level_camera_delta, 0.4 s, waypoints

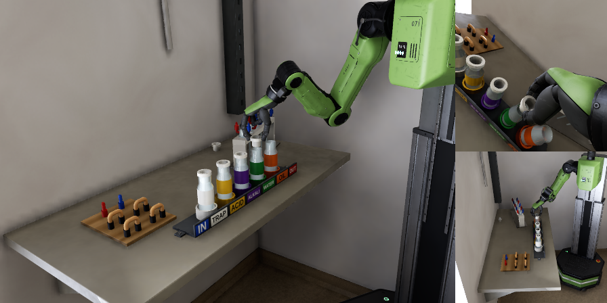R 75 386 1235, 0 100 0, -92 0 40, 32, tips 15 24 124, 24 70 125, 6 71 125, -10 43 55. Base. Camera 1344, -1 33 94, 100 4 0

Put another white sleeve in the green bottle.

R500524500499500499486t502527491i498487497m500486496r500500500 B500500499
